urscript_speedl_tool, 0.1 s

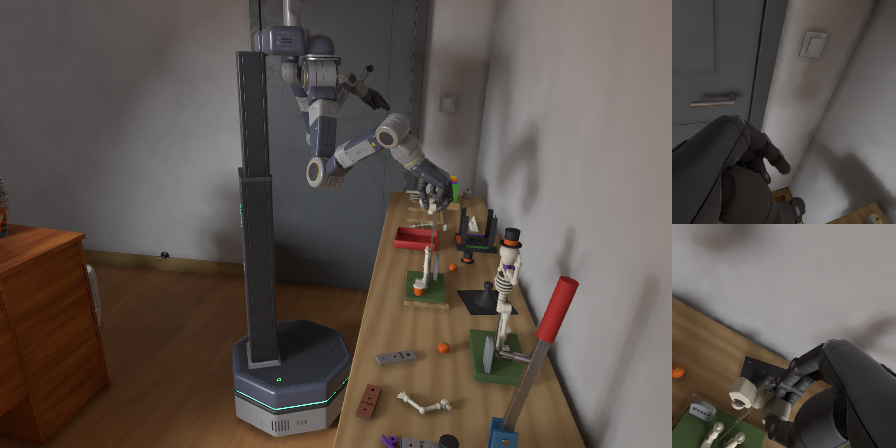R 266 379 1170, 4 99 16, 98 -1 -19, 14, tips 15 32 124, 23 60 125, 6 60 126, -10 43 56, -22 42 51. L 242 238 2205, 73 66 -20, -26 -1 -97, 14, tips 15 -26 124, 15 -68 125, 7 -44 74, -10 -40 66, -22 -39 59. Base. Camera 648, 0 35 94, 100 -1 0

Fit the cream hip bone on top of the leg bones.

speedl(in_tool([-0.022, 0.000, 0.163, 0.00, 0.00, 0.00]), a=5) # right
rq_move(255) # right
set_thumb([0.000, 0.000, 0.000]) # right
set_index([0.000, 0.000, 0.000]) # right
set_middle([0.000, 0.000, 0.000]) # right
set_ring([0.000, 0.000, 0.000]) # right
set_little([0.000, 0.000, 0.000]) # right
speedl(in_tool([0.000, 0.000, 0.000, 0.00, 0.00, 0.00]), a=5) # left
rq_move(218) # left
set_thumb([0.000, 0.000, 0.000]) # left
set_index([0.000, 0.000, 0.000]) # left
set_middle([0.000, 0.000, 0.000]) # left
set_ring([0.000, 0.000, 0.000]) # left
set_little([0.000, 0.000, 0.000]) # left
set_base([0.000, 0.000, 0.00])
